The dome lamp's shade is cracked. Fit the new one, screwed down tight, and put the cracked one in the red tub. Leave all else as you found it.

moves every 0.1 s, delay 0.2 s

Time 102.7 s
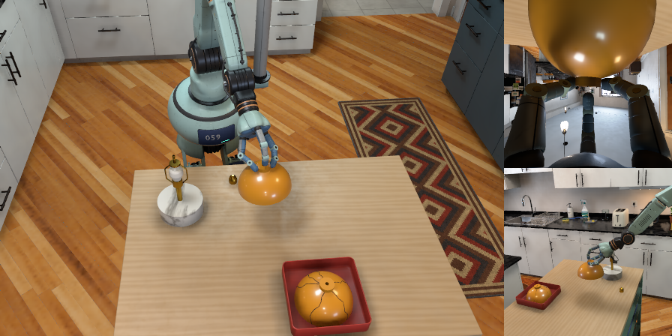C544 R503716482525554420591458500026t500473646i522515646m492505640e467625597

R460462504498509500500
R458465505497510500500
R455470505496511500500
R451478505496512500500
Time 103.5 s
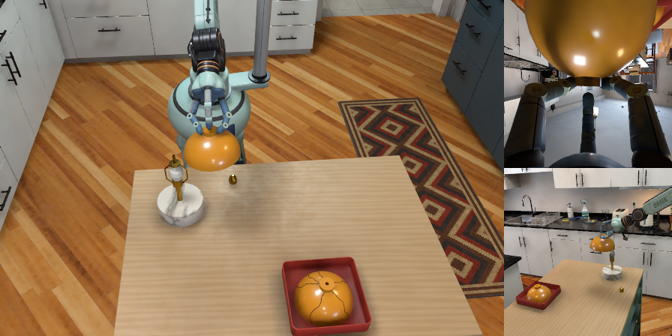C544 R466691487500548413587456476026t500473646i523515646m492505640e465622620

R455525504505511500500
R470535502505507500500
R485539500504503500500
R494533500
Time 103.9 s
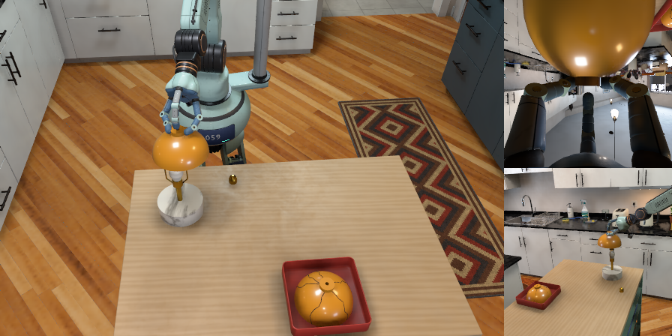C544 R446697489486552416581457460026t500473646i524514646m492505640e466622615

R498524500
R499512501
R500504501501500500500
hold
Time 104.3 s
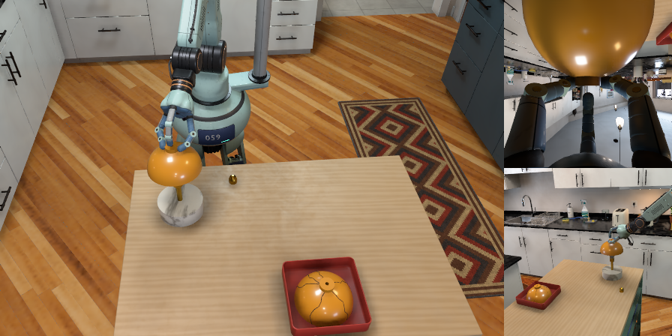C544 R444710489485554417581458458026t500473646i524514646m492505640e465623608

hold
R500500500
R500502500
R501504500
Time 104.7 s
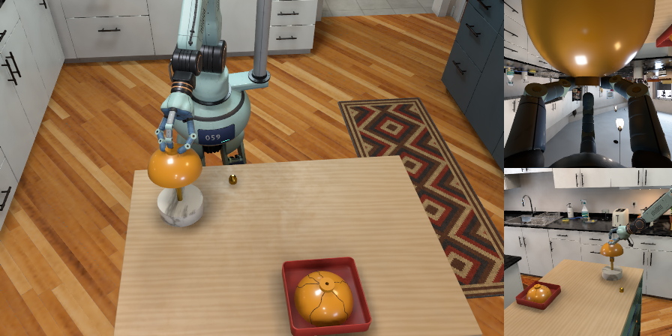C544 R444711489485555418581459458026t500473646i524514646m492505640e465623608

R501504500
R501504500
R500505501
R500505501
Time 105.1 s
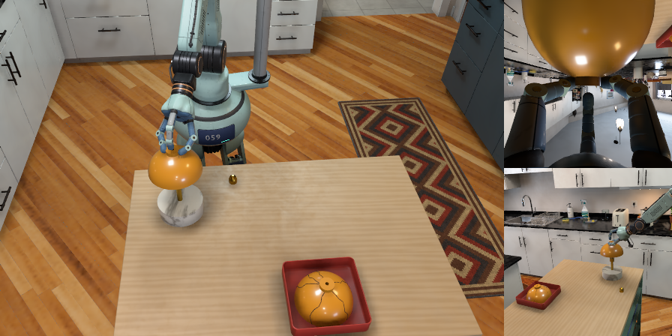C544 R444712489485554418581459458026t500473646i524514646m492505640e465623607

R500505500
R500505500t499513495i489484493
R500505500
R500505500
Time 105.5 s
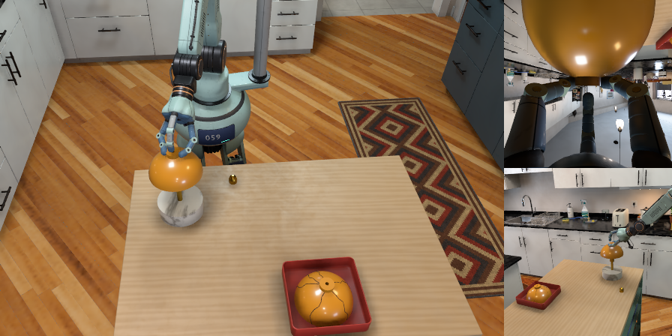C544 R444715489485555418581459458026t500473646i524514646m492505640e465623605

R500505500
R500505501
R500505501
R500504500
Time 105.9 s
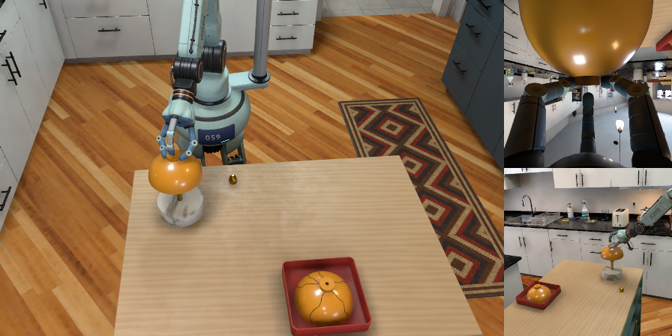C544 R444717489485554418581459458027t500473646i525513646m492505640e464623603

R500504500
R500505500
R500505500
R500505500
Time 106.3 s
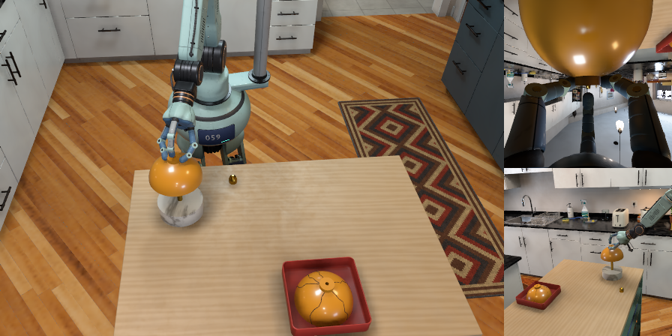C544 R444719489485554418581459458027t500473646i525513646m492505640e464624601

R500505500500499500500
R500505501
R500499500
hold
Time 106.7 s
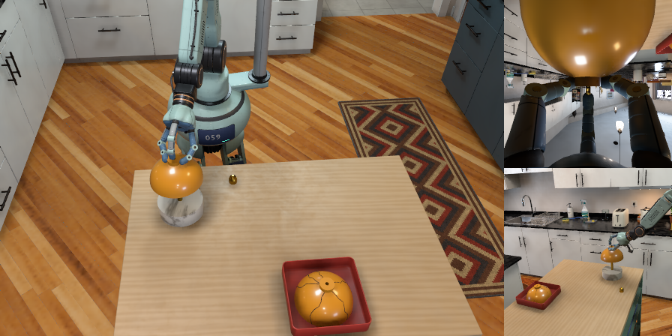C544 R444721489485554417581459459026t500473646i524514646m492505640e464624600

hold
hold
hold
hold
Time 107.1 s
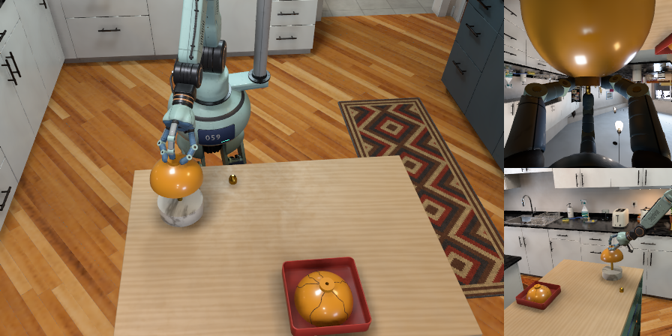C544 R444721489486555417581459459027t500473646i524514646m492505640e464624600

Rt500509497i491491496
R500500500500500501500t500502499i498498499
R500500500500499502500t500498500i501501500m499501500
R500499500t500496500i503501500m497502501
R500493501500500499500t500494500i506502500m491505502
R501486501501501498500t500490500i509504500m483510505
R503478502505498502500t500494500i506503500m482510505
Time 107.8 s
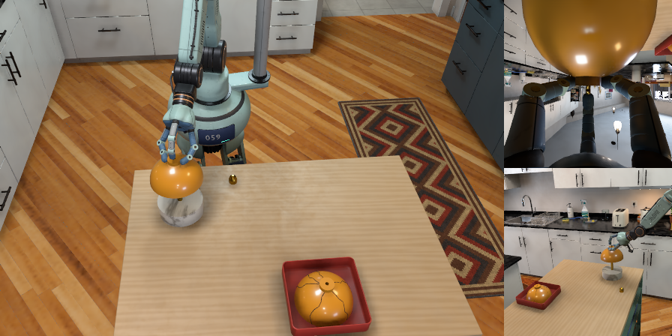C544 R444720489486554417582460459032t500470646i526516646m491506640e464624601

R506473504509494506500t500498500i502502500m485508504
R512478511512491507500
R518489516512490507500m495503501
R522497518512488507500
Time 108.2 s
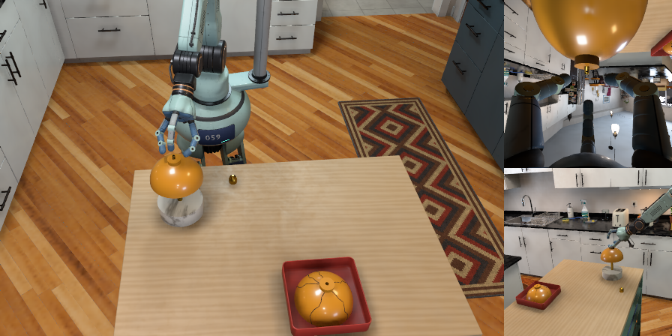C544 R446711491487561422586467460055t500463646i533519646m472516646e465622611

R523501517511487507500
R523503517511487506500
R522503517511487506500
R523504518511486505500
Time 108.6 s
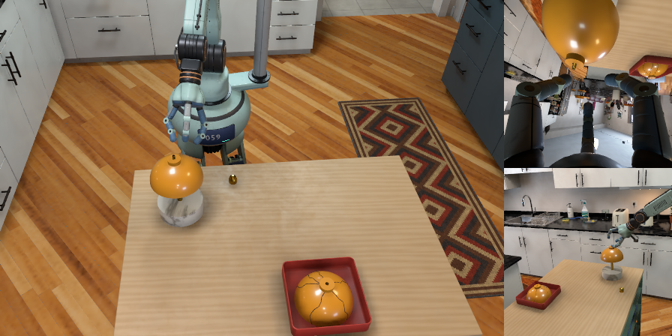C544 R455710499493573432595483472057t500464646i532519646m469518646e465622618

R522505517510486505500
R521507516510486505500
R520510516510486506500
R519513514510486506500
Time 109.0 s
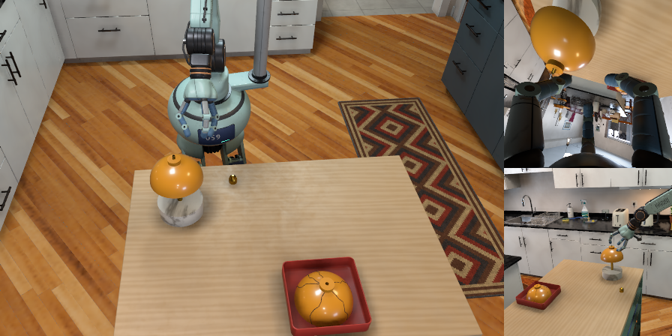C544 R465712507500582443599494490057t500464646i532519646m469518646e464622620

R518515513510486505500
R516518512510485504500
R514522511509485505500
R512525509510486505500
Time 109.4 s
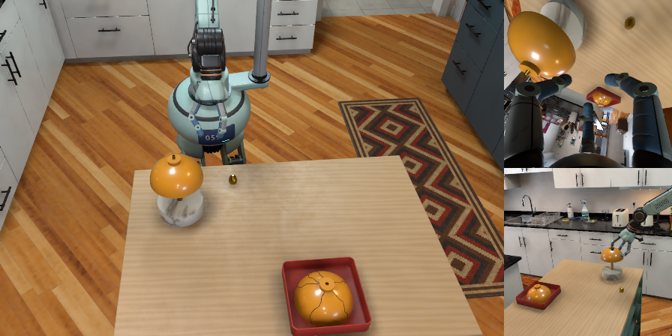C544 R473718513503590456599502511057t500464646i532519646m469518646e463622617

R511528507510486505500
R509529505510486505500
R507531504511486505500
R506532503511487504500
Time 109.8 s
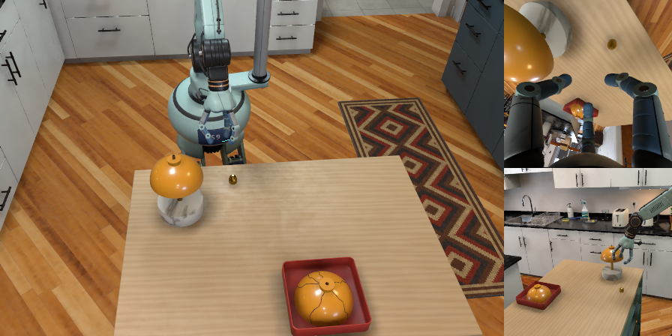C544 R478729517504595471594506533057t500464646i532519646m469518646e465623606

R506533502510487504500
R505532503510486504500
R505532503510486503500
R506532503509488502500
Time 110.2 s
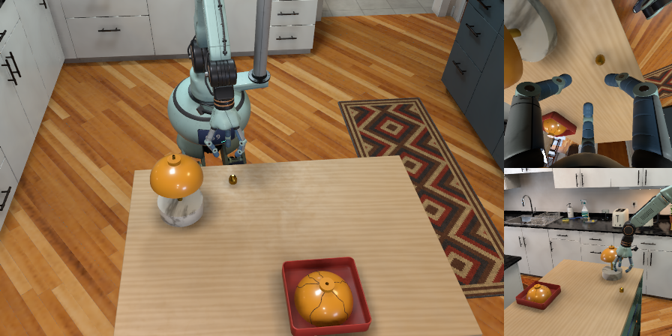C544 R481743520502599487585505553057t500464646i532519646m469518646e468626591

R506532504507491502500
R504528504503495501500
R503521503501498500500
R502511502500499500500
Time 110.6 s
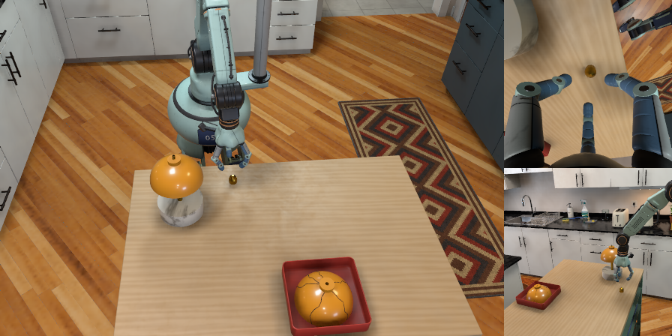C544 R483757521500600500575500566057t500464646i532519646m469518646e471631578

hold
hold
hold
R500506499t500504500i496497500m503498500
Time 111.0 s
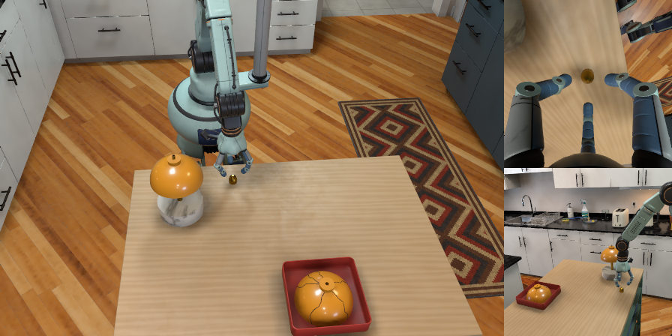C544 R484761522500600500574500568057t500464646i532519646m469518646e472632577

R500514499
R500520499500501499500t500504500m503498500
R499522500t500501500i499500500m501499500
R499520500t500503499i495497499m504497499
